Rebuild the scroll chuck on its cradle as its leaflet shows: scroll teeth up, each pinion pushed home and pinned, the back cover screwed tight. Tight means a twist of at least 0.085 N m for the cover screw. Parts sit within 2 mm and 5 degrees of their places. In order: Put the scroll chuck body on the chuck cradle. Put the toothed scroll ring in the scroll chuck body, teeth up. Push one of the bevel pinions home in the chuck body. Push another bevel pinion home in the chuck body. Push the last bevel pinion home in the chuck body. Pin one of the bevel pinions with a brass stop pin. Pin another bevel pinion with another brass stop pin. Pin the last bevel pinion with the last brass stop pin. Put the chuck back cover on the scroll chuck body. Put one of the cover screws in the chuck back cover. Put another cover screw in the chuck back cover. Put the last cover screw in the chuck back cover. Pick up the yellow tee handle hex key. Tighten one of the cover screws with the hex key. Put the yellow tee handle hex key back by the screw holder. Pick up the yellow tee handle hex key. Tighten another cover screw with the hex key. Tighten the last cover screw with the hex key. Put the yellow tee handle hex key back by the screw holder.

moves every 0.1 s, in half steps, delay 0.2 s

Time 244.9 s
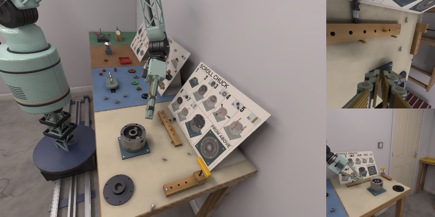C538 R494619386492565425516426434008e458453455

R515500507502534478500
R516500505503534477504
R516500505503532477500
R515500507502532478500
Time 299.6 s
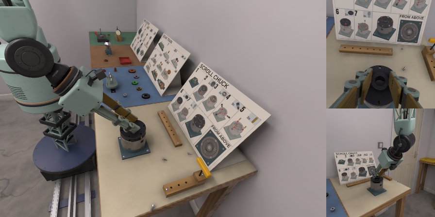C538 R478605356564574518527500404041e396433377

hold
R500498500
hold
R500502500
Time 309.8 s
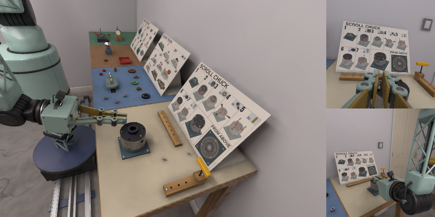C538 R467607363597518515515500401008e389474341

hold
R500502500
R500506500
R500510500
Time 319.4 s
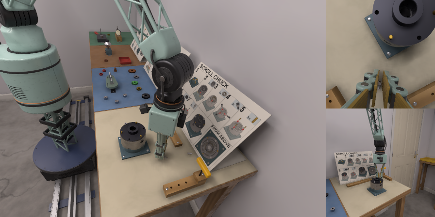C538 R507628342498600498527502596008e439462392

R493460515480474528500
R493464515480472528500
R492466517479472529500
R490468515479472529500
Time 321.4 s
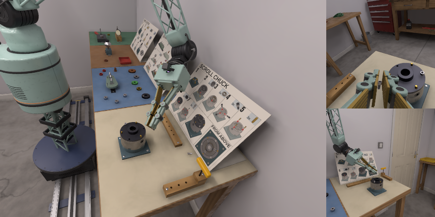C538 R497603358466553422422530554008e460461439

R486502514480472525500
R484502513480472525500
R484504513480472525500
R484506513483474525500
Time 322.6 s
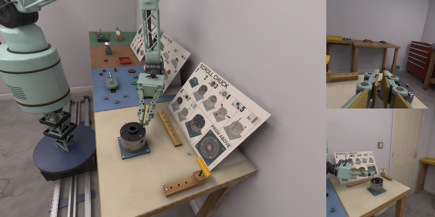C538 R490606364493517402400500507008e470476451

R498502499
R500506500
R500510500
R500512500
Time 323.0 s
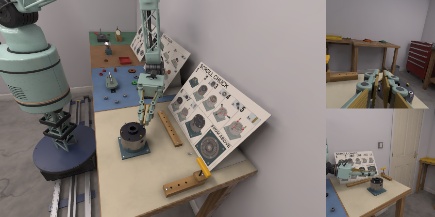C538 R490607364493518402400500507008e470476451

hold
hold
R500502500
R500498500
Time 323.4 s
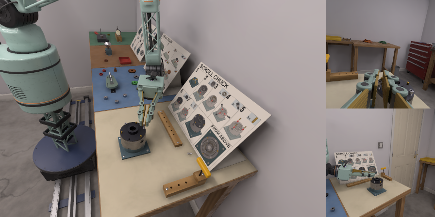C538 R490608364493517402400500507008e471478451

R500494500
R500490500
hold
hold
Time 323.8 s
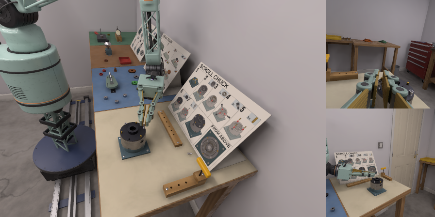C538 R490608364493518402400500507008e470477451

hold
R500500500494500501500
R500500500492500501500
R502502501490500502500
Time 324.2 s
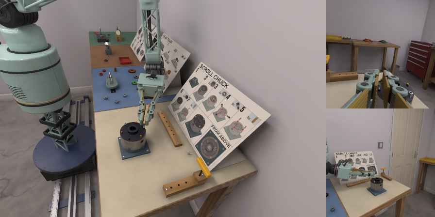C538 R490607364493518402400500507008e470476451

R499500502490500502500
R499502502
R500502500
R500504500
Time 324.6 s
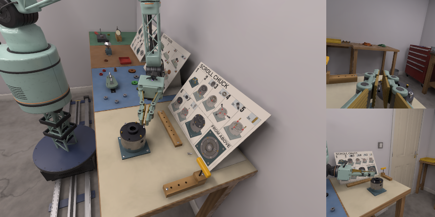C538 R490607365493513401400499507008e472480452

R500506500
R500508500
R500510500
hold
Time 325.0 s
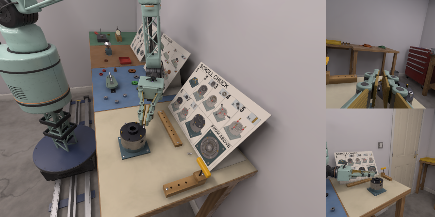C538 R490607365493511401400499507008e472482452

hold
R500500500500500500500
hold
hold
R500502500
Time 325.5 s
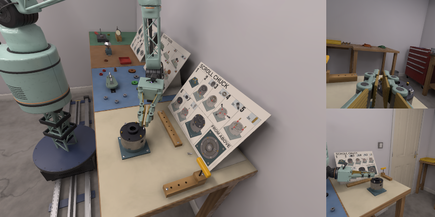C538 R490609365493511401400499507008e473483452

R500506500
R500510500
R500510500
hold
hold
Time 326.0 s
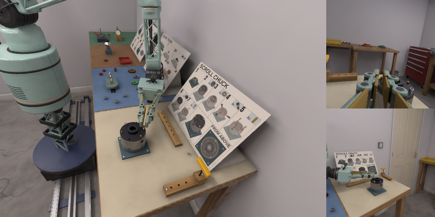C538 R490610365493511401400499507008e473484452

R500502500500500500510
hold
hold
hold
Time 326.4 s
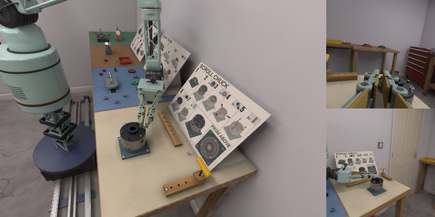C538 R490610365493511401400499507008e474485452

hold
hold
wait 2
R499494504
R501488508
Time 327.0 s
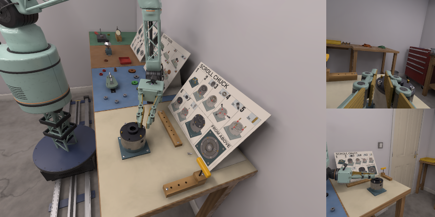C538 R490611365493511401400499507019e474486452

R503482512501500498500
R507482511505504497500
R512486507509508492500
R522492502514512488500
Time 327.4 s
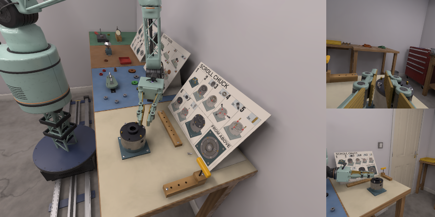C538 R490608366493511401400499507019e473484453

R528502494520516485500
R532506489522520482500
R536508488525522479500
R537508489526522477500
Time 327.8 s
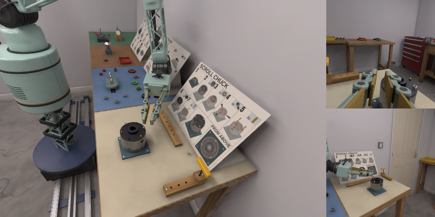C538 R494607366485522404402507517019e471477453

R536506488527520478500
R534508486527518478500
R534508486526518477500
R532510485527520476500
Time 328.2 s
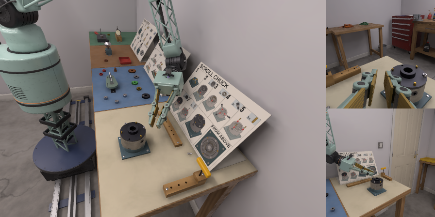C538 R502609364474540412408517535019e468472448

R534510486527520476500
R532508485529520477503
R532508485527520478500
R531508484526520477500
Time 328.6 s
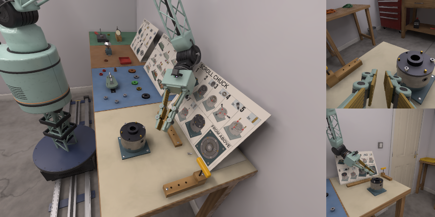C538 R509611361469559425418524552019e464468441

R531510484527520476500
R531510484527520476500
R529510483527520476500
R530514485526520477500
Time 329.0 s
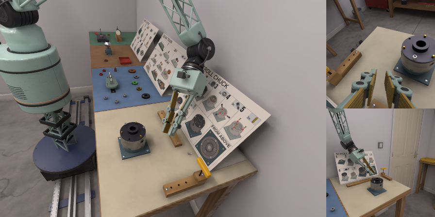C538 R516613358469575442431525568022e461467433

R528512484526522477500
R528514484527522476500
R528514484527520476500
R527514483527520476500
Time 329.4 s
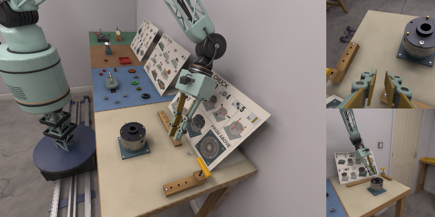C538 R522615355474588460447522582022e458467423

R528514484527522476500
R525514484527522476500
R525516484527520476500
R524518486526520477500
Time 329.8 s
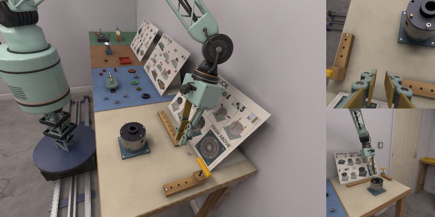C538 R528617352484597479463514592022e454468412

R520518488523518480500
R515520491518514484500
R509518495512508489500
R504516498506504492500
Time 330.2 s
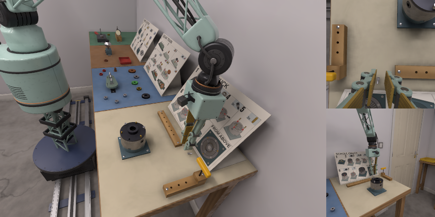C538 R534620349496600496477503597022e451471402

hold
hold
hold
hold
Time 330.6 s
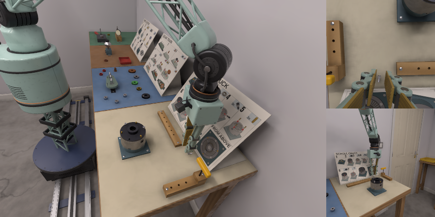C538 R535623348500600500480500598022e450473398

R498514499
R498528499
R500542497
R501544498
R501536498500502500500
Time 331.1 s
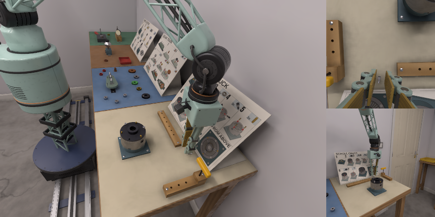C538 R534625348500600500480500598022e450474398

R500524500
R500508500
hold
hold
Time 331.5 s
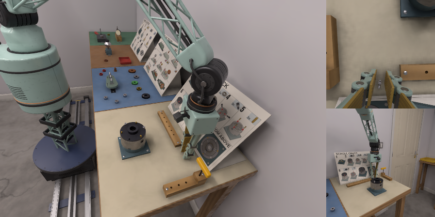C538 R535633348500600500481500598022e452479397

hold
R500500500500500500478
hold
hold
hold
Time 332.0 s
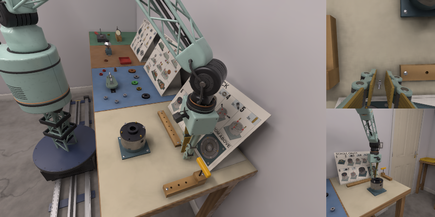C538 R534633348500600500481500598022e452479397

hold
hold
hold
hold
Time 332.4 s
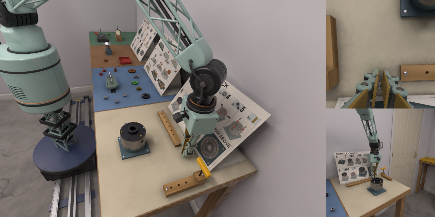C538 R534633348500600500481500598008e452479397

R500492500
R500484500
R496474499504504501500
R491470498510510503500
R485470496516518505500
R481470495521524506500
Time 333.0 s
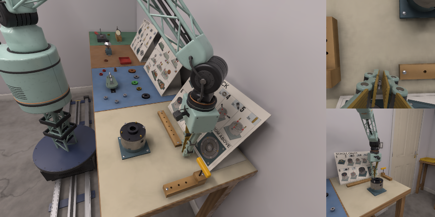C538 R534630348500600500482500598008e451477397

R477474494525528507500
R475472493528530507500
R475474493529532508500
R472474493529532508500
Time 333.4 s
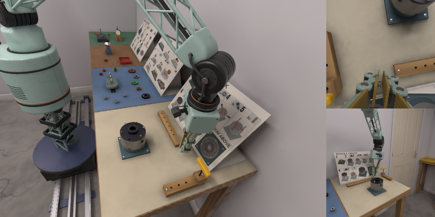C538 R531624347498599512498488599008e448478392

R472476493529532508500
R471478492529532508500
R469478493529532508500
R471478495529532508500
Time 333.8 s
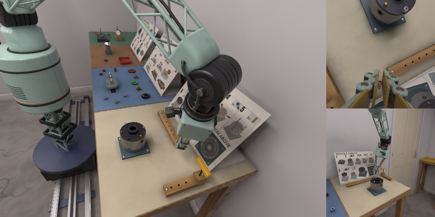C538 R526618346498595530520471594008e444482383

R471482495531530507500
R472486493531530507500
R469490493531532507500
R469490493529532508500
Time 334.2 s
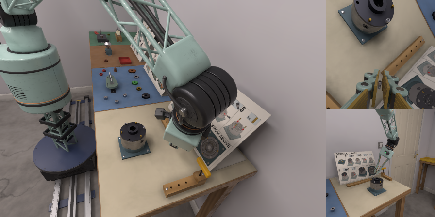C538 R520613345502588547542457580008e438485374

R469490493528532507500
R471490495528532507500
R470490496528532507500
R470490496528532507500
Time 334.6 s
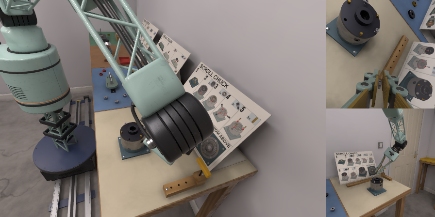C538 R514611344510579561560446559008e432488365

R470488496528530507500
R468490495528530507500
R470490496528530507500
R468490498528532507500
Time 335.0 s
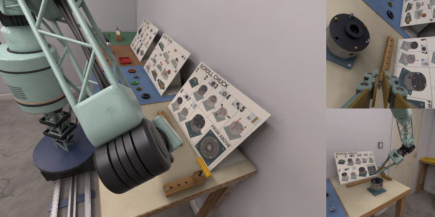C538 R508609343522567571573441534008e424488358

R468488498528532507500
R468490498528530507500
R468490498526530506500
R470490499525530507500
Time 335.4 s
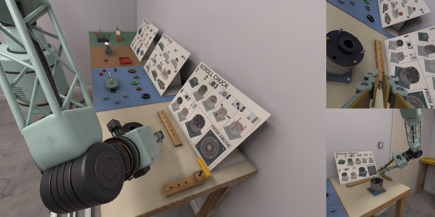C538 R502607343536555576581441505008e416486351

R468490498527530508500
R468490498527528508500
R469490501525528507500
R469490501525530507500
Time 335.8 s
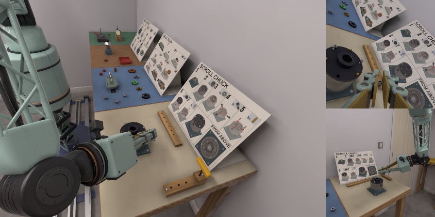C538 R495605342550543575581447476008e407483347

R470494502525530507500
R469498501525530507500
R470498502527528508500
R470500502527528508500
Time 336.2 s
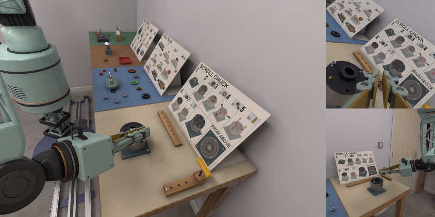C538 R489603343565533569575457450008e399479344

R472502500525528507500
R470502502525530507500
R470502502525528507500
R469502503525528507500
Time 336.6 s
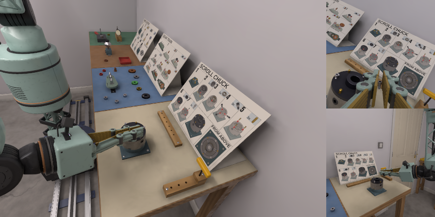C538 R483603343578524558563472428008e393477341

R472504503524526509500
R473506504522524508500
R480510502518520507500
R487512500513514503500
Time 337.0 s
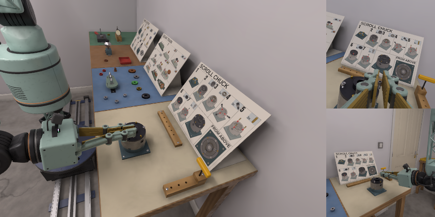C538 R477604344588519544547489412008e387475339

R494512501506508502500
R497510500
R499506502502500501500
hold
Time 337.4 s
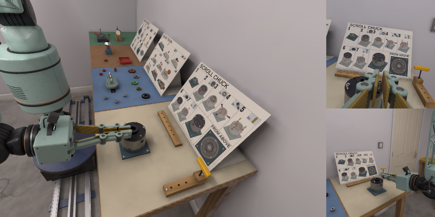C538 R474606344592518535536499407008e385475338

hold
hold
R502504501
R502508501500502500500
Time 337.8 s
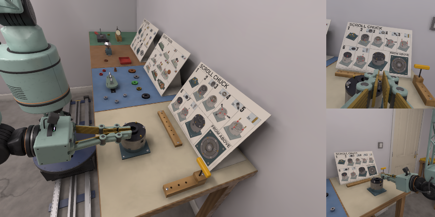C538 R473607344592518535536500407008e385476338

R500510500
R500510500
hold
hold
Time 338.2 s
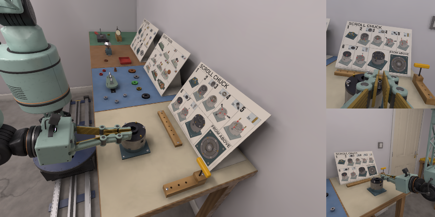C538 R474608344592518535535500406008e386477337

hold
R500504500
R500508500
R500510500
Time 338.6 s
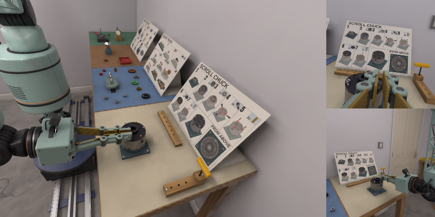C538 R474609344592518535535500406008e386478337

R500508500
hold
hold
R500500500500500500510
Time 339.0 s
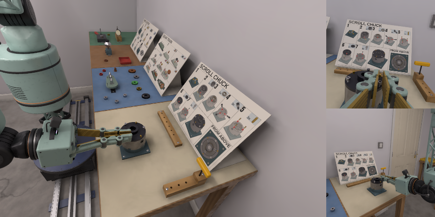C538 R474610344592518535535500406008e386479336

hold
hold
hold
hold
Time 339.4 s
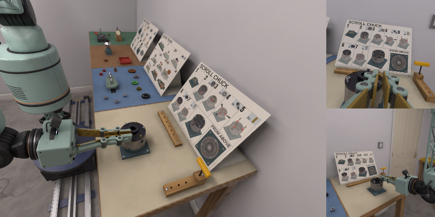C538 R474610344592518535535500406015e386480336

hold
R496496499
R494488498
R492482494497498500500
R496478492495494503500
R507482488488490506500
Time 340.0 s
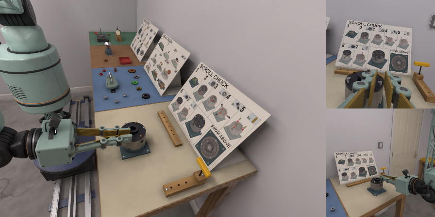C538 R473609344592518534535500406019e385479336

R522486485484484507503
R539492483477478510500
R546492481473474512500
R551492482470474515500
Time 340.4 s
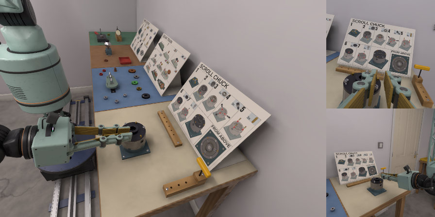C538 R474606342589523539541494409019e385473339

R550494479470476515500
R552492480469476513500
R553494481469476513504
R552494483469476513500
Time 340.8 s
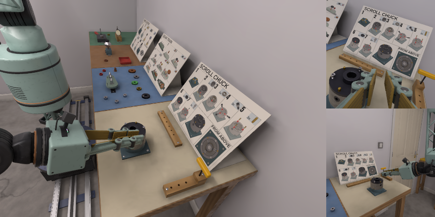C538 R484604337578539550559483421022e392468345

R552494483469476513500
R552494483470478512500
R554494484470478512505
R552494486467476512500
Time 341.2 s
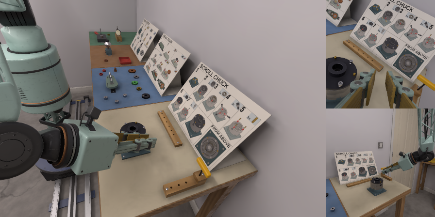C538 R495603333563556554575474439026e400465352

R552494486467476512500
R552494486467476512500
R552496486470476512504
R552494486470474512500
